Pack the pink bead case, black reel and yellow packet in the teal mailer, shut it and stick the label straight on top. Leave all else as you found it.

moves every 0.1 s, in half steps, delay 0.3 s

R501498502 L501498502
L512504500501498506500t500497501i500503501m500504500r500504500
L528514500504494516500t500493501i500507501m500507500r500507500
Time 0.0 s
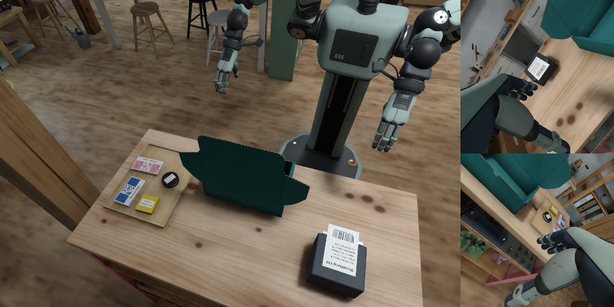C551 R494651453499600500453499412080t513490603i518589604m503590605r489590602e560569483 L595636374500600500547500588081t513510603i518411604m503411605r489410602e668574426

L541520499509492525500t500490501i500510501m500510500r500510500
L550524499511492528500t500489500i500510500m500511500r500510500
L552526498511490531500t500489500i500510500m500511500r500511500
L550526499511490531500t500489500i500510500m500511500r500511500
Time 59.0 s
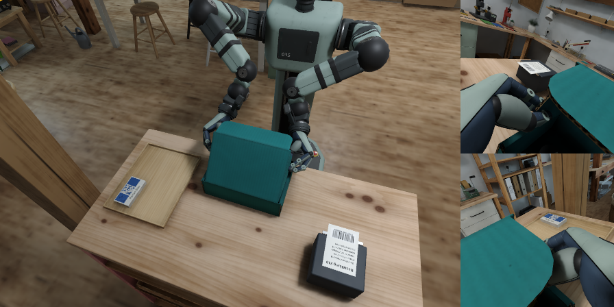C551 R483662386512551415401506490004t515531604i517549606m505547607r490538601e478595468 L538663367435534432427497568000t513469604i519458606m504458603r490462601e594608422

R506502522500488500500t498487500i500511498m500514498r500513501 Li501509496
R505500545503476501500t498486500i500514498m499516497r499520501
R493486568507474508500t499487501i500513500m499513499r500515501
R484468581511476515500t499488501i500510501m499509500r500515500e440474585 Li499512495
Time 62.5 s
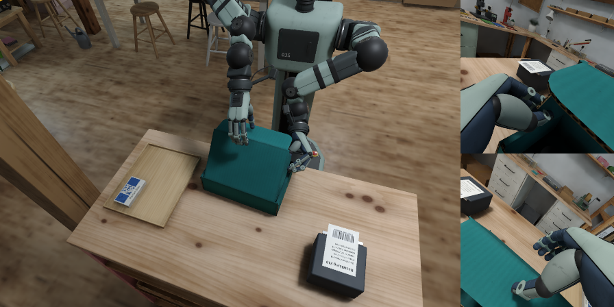C551 R508637379521596483466491406056t513505605i518574605m504574606r490574602e486580476 L537663367435534432427496568000t515470604i520458605m504459602r490462601e594608422

R505528509510514494500
R505534504503510498500
R501536497497504502500e495518482
R496536489500502500500e495526475 Li496513494
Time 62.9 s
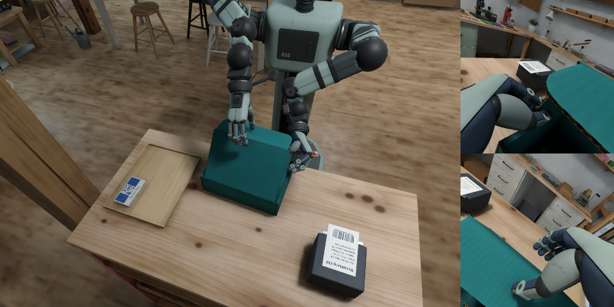C551 R509640380523596486461495408056t513505605i518574605m504574606r490574602e486581475 L537663367435534432427497568000t515469605i519458605m504458602r490462601e594608422

R492536482511502496500
R492534477521500493500t500501500
R493528479523500492500
R495516487515500494500t499504500
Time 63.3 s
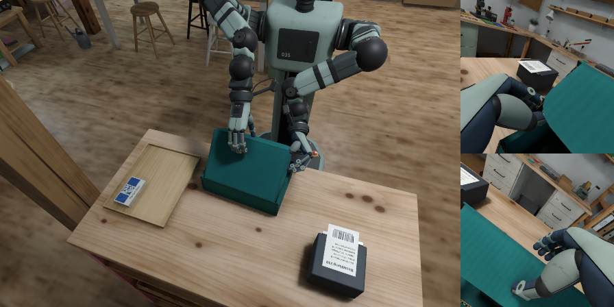C551 R508648377523596488459498409057t513503605i518574605m504574606r490574602e486585471 L537664367435534432427497568000t515469605i520458605m504458602r490462601e593608422

R498506497
Rt500505500i500499500r500499500
Rt500508500i500496500m500498499r500496500
Rt500512500i500494500m500496499r500499500 Lt499487495i497510495m500502499
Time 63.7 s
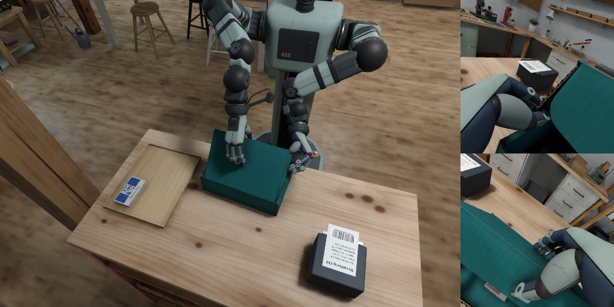C551 R507651374528596499459511410060t513501604i518574605m504574606r490574602e489589466 L537664367435534432427496568000t515469605i520458605m504458602r490462601e593608422

R499502503499500498500r500499500 L499500503502500499500t500496499i499503499m500501500
Rt500507501i500499500m500498500 Lt500501500i500499500m500499500e498490504
Rt500504500i500501500 Lr500499500
Rt499502500i500502500m499499500 L501498502t500501500i500499500m500499500r500498500
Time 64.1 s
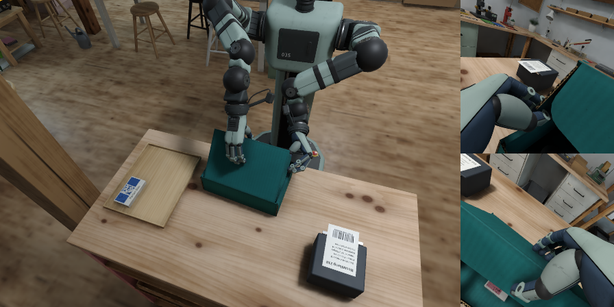C551 R507651374528596498459511409055t513504604i518569605m504573605r490573602e489589466 L537664367435535432427496568000t515470605i521458605m504458603r490462601e593608422

L501498502m500499500
Rt500502500 Lt500503500i500497500m500497500r500496500
Ri500501500 Lt499506499i501491499m500492501r500493500
L503498505500504500500t498509500i500485500m500488502r500483501e502490503
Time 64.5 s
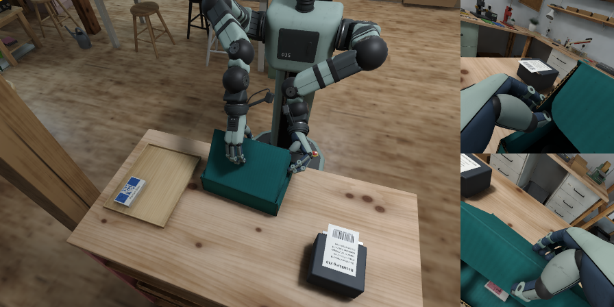C551 R507651374529596498459511409057t513502604i518571605m504574605r490573602e489589466 L537664367435535432427496568003t515472605i521456606m504457603r490460601e593607422

Rt499502500i500501500m500499500 L514500520500512500500t498510500i498486500m500486502r500487501e520478502
R499504503498500501500 L524502534499522498500i498490500m500489501r499486501e546474499
R504512511488500507500 L528500544499528494500t499503500i498496500e556472500
R509524520476500514500 L524498551498528485500
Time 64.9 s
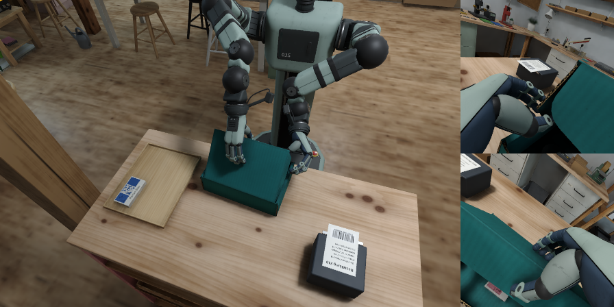C551 R507651374529596498459511409058t513502604i518572605m503574605r490573602e489589466 L538664369433535435430496571023t514480605i520443606m504445605r490446602e595605423

R509530525470500515500 L516494548498524476500i499499500r500498500
R509532525469500513500 L509492543497520471500i499500500
R507536521468500512500r499500500 L507492537496520470500
R507536521470500512500 L511490531496520470500
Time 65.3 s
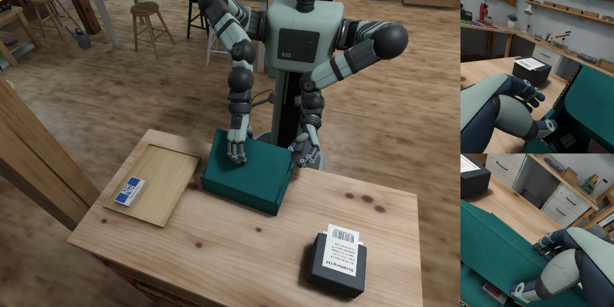C551 R508655377521596483459493409059t513501604i518572605m503574605r490574602e484587470 L543664379425542449445504584032t513483605i518439606m504439605r489438602e605598424

R508534518478500510500 L516488523497520471500
R507530517487500505500 L519488517497522471500
R504518511494500501500t499504500i500499500r500499500 L522486510498524473500
Rt499507501i500497500m500494500 L525484504498526473500
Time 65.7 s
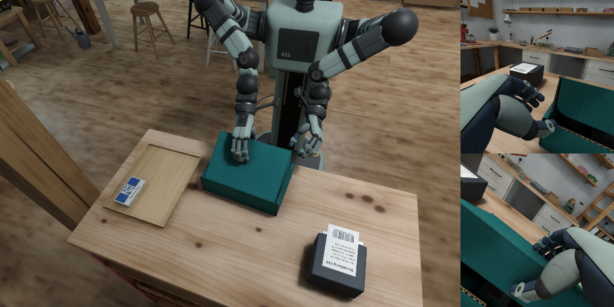C551 R509662380512592463461470413059t513501604i518572605m503575605r489575602e483588470 L546662386429558459461517590032t513483605i518439605m504439605r489438602e611591428

R502506503t499509501i500496500m500493500 L528482500498526473500
L530480496499526475500
Rt500509500 L529482495499528475500
Ri500498500 L529482495498528476500
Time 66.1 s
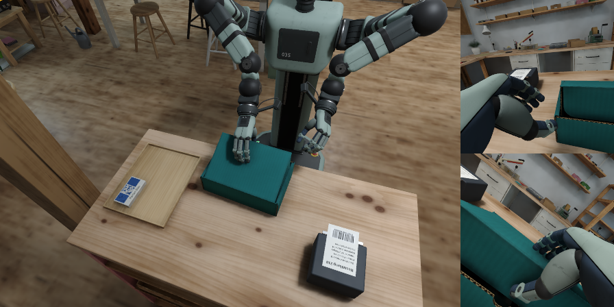C551 R510663381511591460461467414060t512501604i518572605m503577605r489576602e483588470 L552659387436571470483525595032t513483605i518439605m504439605r489438602e630588432

L529482495497526474500
L529480495498526473500
L529480495499528475500e542514517
Rm501494500 L529482495499526475500e536516514
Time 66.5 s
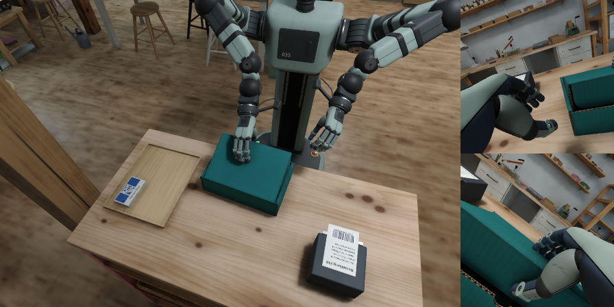C551 R510663381511591460461466414059t512503604i518572605m503577605r489576602e483589469 L559655386445581481507527596032t513483605i518439605m504439605r489438602e645589437

L529482495499526475500e522504515
L527482494499524478500e511494515
L522486494498520480500e506492510
L515490498499514487500
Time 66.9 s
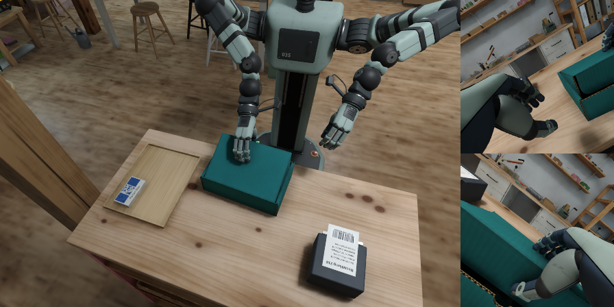C551 R510663381510591460461466414058t512503604i518572605m504577605r489576602e483589470 L566652384459591491532524592032t513483605i518439605m504439605r489438602e653591442

L507494500500508493500
Rt501507500
hold
Ri499498500
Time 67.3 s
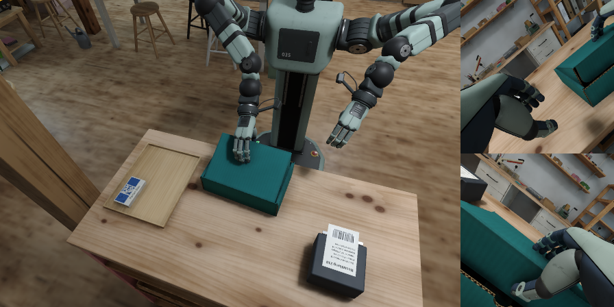C551 R510663381511591460461466414058t512503604i518572605m504577605r489576602e483589469 L570650384467594494545521587032t513483605i518439605m504439605r489438602e654590444

Rt501506500m500495500
hold
hold
Rt501505500i500499500 L498500501
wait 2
Rt500504500
hold
R502504508507500496500t500502500i500499500m500498500r500499500 L498504489494502501500
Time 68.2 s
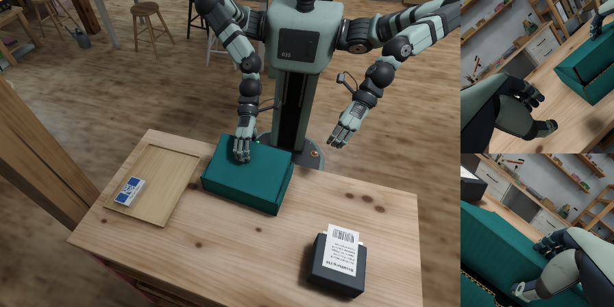C551 R510663381511591460461466414059t513502604i517572605m504577605r489576602e483589469 L569650383468594494545521587032t513483605i518439605m504439605r489438602e654590443

R506504515518500492500t500501500i500500501m500499500r500500501 L500512468485506506500
R507504517526500490500t500499500i500501500m500499500r500499500 L500520452478508510500
R507504517528500489500m500499500r500499500 L501526442470510512500
R505508513529500486500i500501499m499500500r500500499 L501528437469512513500
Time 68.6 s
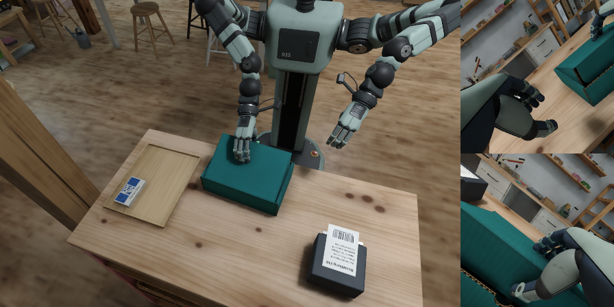C551 R510664382512592463461470413061t513502604i517573605m504578605r489578602e483588470 L569651381467594491546524586032t513483605i518439605m504439605r489438602e655592442

R502514511529500486500t500498500i500502500m500501500 L500528436469512513500
R500518507528500489500r500500501 L499526434467512514500
R498518504528500489500r500500501 L501528433467512514500
R499514503520500491500m500498500 L501528433467512514500
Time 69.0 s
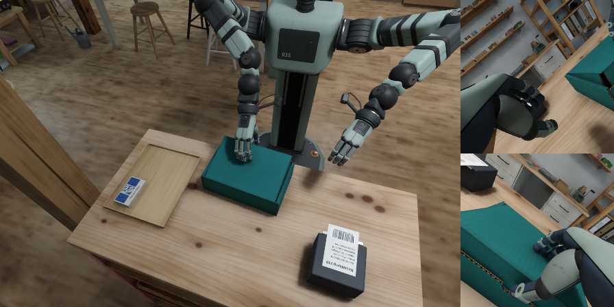C551 R512665385521596482459492409063t512501604i517573605m504581605r489580601e482588470 L569656367457587475549545574032t513483605i518439605m504439605r489438602e657604436

R499506503 L497528435468512516500
R500508504503498498500m500499500r499498501 L499528434468512516500
R499508503r499497501 L501530430469512513500
Rr499496501 L502530432472510511500
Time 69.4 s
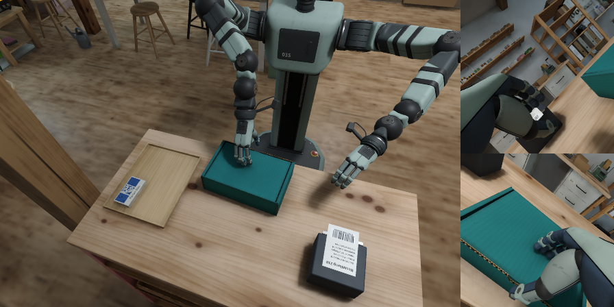C551 R512668386527596497459509409065t512499604i517575605m504580605r490582601e483590468 L569662351445573460549567556032t513483605i518439605m504439605r489438602e651617427

L507530436480506509500
Rr499496501 L508522454488504507500
Rr499496501 L505510481
hold
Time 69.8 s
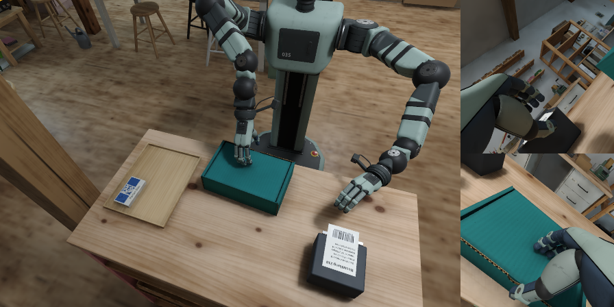C551 R512668386527596498459509409065t512499604i517575605m504580605r490581601e483590468 L569669335435558451546581536032t513483605i518439605m504439605r489438602e639635419

Rr499496501
hold
Rm500499500r499495501
Rm500498500
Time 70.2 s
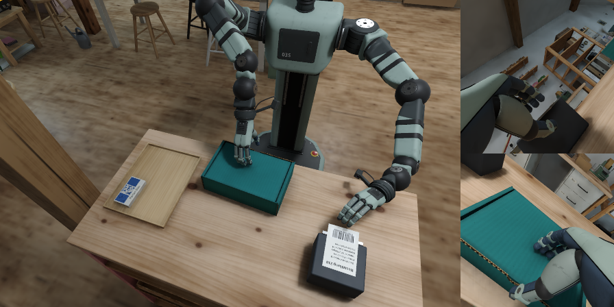C551 R512668386527596497459509409065t512499604i517575605m504579605r490581601e483590468 L570671331433555450544584532032t513483605i518439605m504439605r489438602e635641419

Rr499495501 L499496503
Rr499494501
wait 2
R496486505t500506500i500496500m499496500r500493501 L492498482t500496500i500504500m500503501r500504500
R490468503502496499500t500509500i500493500m499493500r500491501 L484498463t500494500i500506500m500504501r500506500
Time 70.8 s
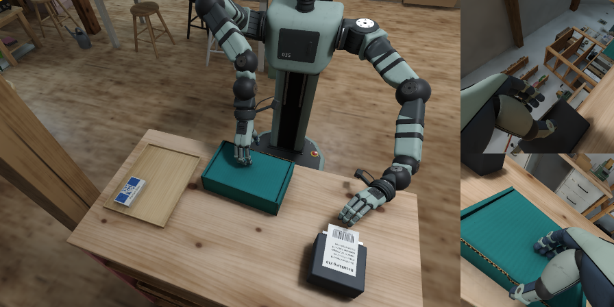C551 R512668386527596497459509409064t512499604i517575605m504578605r490581601e483590468 L570671331433555450544584533032t513483605i518439605m504439605r489438602e635640419

R473464497499486505500t500512500i500490500m500490500r500491500 L479498464m500505500
R458472499499476510500t500512500i500489500m500489500r500491500 L483494471497500499500t500495500i500506500m500506500r500506500e411566502
R451480498497472511500t500512500i500493500m500489500r500490500 L494498485t500496500i500506500m500506500r500506500e432546507
R448484498498470513500i500495500m500496500r500495500 L503502501500498500500t500496500i500506500m500505500r500506500e470520504
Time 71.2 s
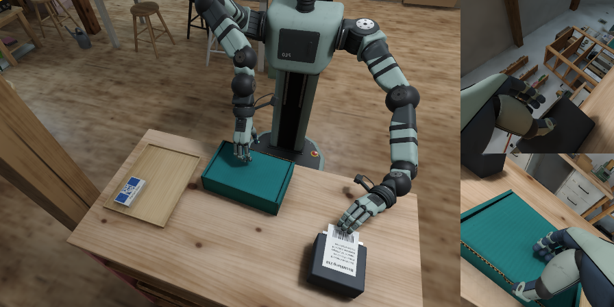C551 R509663386525597500464509407049t513507604i517568605m503571605r489572602e482588470 L568671324433555450545583532023t513478605i518444606m504442606r489443602e625649418

R447486496497470515500t500503500i500496500m500496500r500495500 L501498506t500495500i500506500m499506500r500506500
R447486496496470514500t500502500m500497500r500496500 Lt500495500i500506500m499506500r500506500
R445486497496470514500t500502500m500499500 L500496507500500500500t500495500i500506500m500506500r500506500
R445488497496470514500t500498500r500499500 Lt500495500i500504500m500506500r500506500
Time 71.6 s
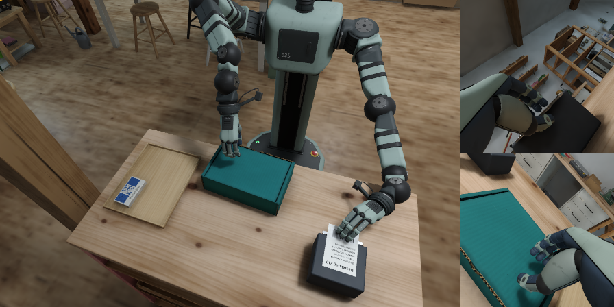C551 R498660385515599503485505401030t513518604i517560605m503562605r489563602e478587474 L567672321433555450545583532011t513473605i518450606m504449606r489450603e616655418

R452490497498472513500t500501500m500499500r500499500 Lt500494498i500506498m500503499r500506499
R462492499499478510500t501507499i500495499m500498500 Lt501485494i499511495m500505497
R475496501500486507500t500499500i501500500m500501500 L499500505t503477489i499515492m501507495r501505498
Rt500499500i500502500m500500501 Lt503479490i498516492r501505498
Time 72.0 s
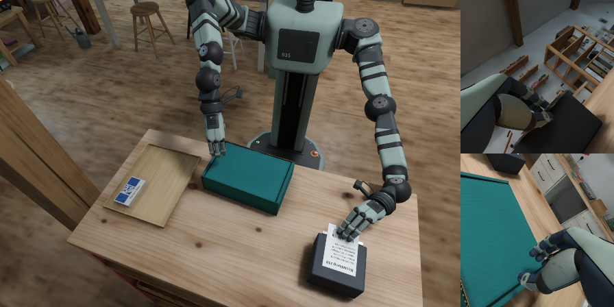C551 R486657384504600503507503400028t513518604i517558605m503561605r489560602e475588475 L567671322433555449544584532004t513470605i518453607m503453607r489456603e616655418

Rt500498501m500499501 Lt502482491i497516492m501506496r501505498
Ri500501500m500498500 Lm500505497
Li493517492
R497500499499494503500 L498492513e520486498
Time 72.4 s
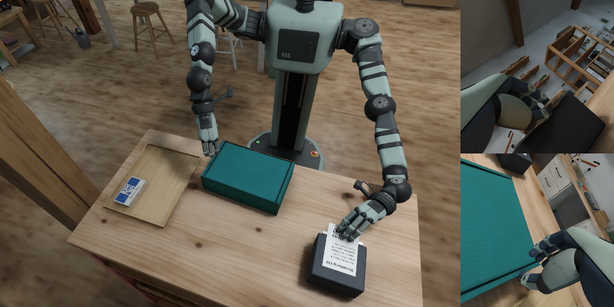C551 R483657383501600503513503401027t513520604i517559605m503560606r489559602e475588475 L567671321433554449544584532000t515465603i523455605m504456604r489459602e616654418

R497502495499486505500 L501478518502500499500m501505498r501504498e549458493
R495504491499480510500 L506466519502500503500e558442492
R493504492498474513500 L510460522503500505500
R491504489496470514500 L507458521503500505500
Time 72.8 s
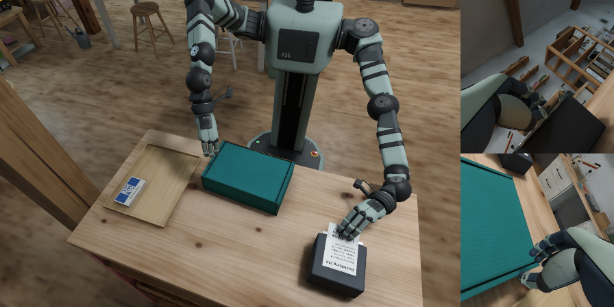C551 R482657383498600503518503402026t513520605i518559605m503558605r489559602e475589475 L567669322433555449544584532000t513464603i518456605m503457603r489460602e621650417

R490506490498470513500 L504460519504500507500
R489508488498470513500 L504458519503500510500
R489506488496470514500 L505454520503498510500
R490506490496472514500 L505450525504498511500
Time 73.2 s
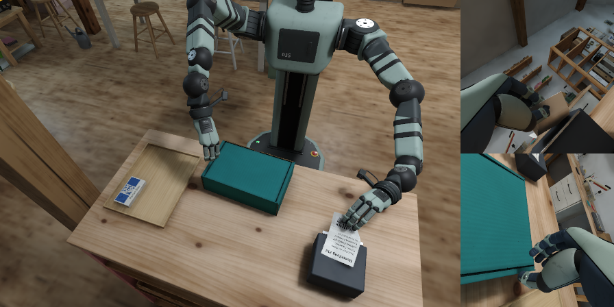C551 R480658380488599500538505408025t513520605i518559605m503558605r489559602e477591472 L568661325431553451540585535000t513464602i518456605m504456604r490461601e632638417

R491506492498472513500 L503444533505500513500
R493504492499476510500 L481456548504500511500
R494502497498484508500 L449474564503500510500
R496502500498492504500 L427488574503500510500
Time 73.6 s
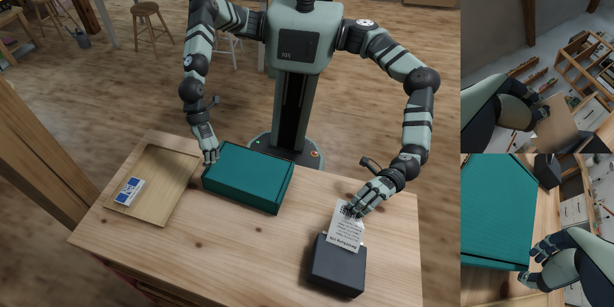C551 R477660376478597495557508418025t513520605i518559605m503558605r489559602e478594468 L569650330427548452532587538000t513464602i518456605m504456604r490461601e640629420

L420494578503500510500
R499500503500500500500 L418496579504500507500
L420498578504500507500
L422496577502500508500
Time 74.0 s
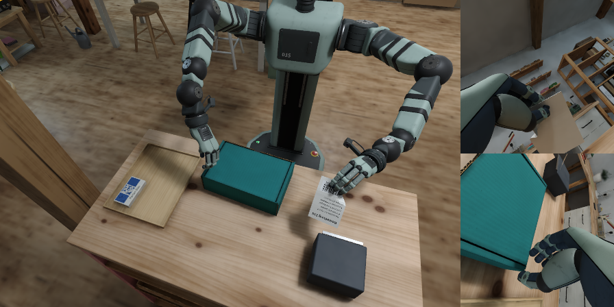C551 R476660375475597492563510423025t513520605i518559605m503558605r489559602e479595467 L556646345424543452525588541000t513464602i518456605m504456604r490461601e643622421

L422496577502500508500
L419496576502500508500
L417498573502498508500
L411502562501498506500
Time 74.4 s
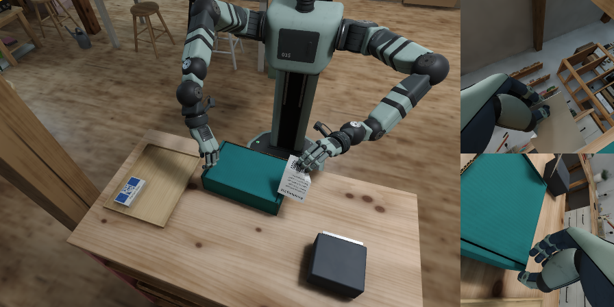C551 R477660375475597492563510423025t513520605i518559605m503558605r489559602e479595467 L538646362421540453520588543000t513464602i518456605m504456604r490461601e637621419

R499498503 L406504545502500503500
L416506530
L437504518
L467502510t503484493i498516492m500505498
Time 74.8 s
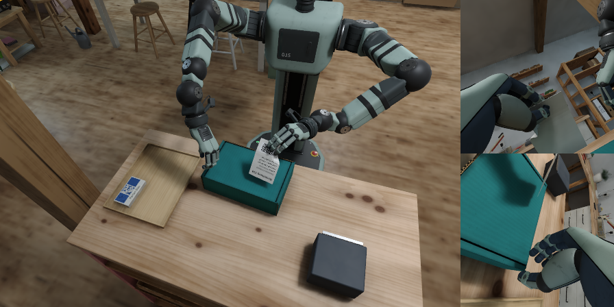C551 R476660375475597492563510423025t513520605i518559605m503558605r489559602e479595467 L519646375420538453515588545000t513464602i518456605m504456604r490461601e622623416

L490498506498500501500
hold
hold
hold
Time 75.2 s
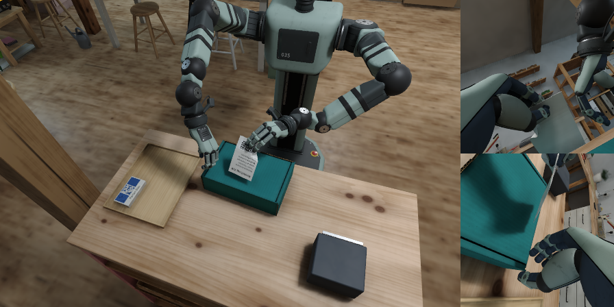C551 R476660375475597492563510423025t513520605i518559605m503558605r489559602e479595467 L509647378420538453515588545000t513464603i518457605m504457604r490461601e613624415

hold
L503500501
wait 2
R502498503502500499500 L498508492498492497500
L493518483496486493500
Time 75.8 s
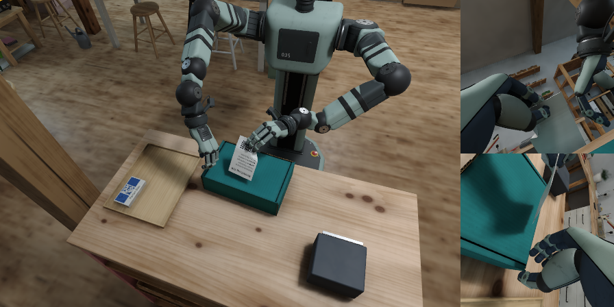C551 R476660375475597492563510423025t513520605i518559605m503558605r489559602e479595467 L510647377420537453515588545000t513464603i518457605m504457604r490462601e613625415

L493524488497490495500e481524499
R503500501 L499526498498494497500
R524500493 L506524510
R548498484498500501500 L510522517
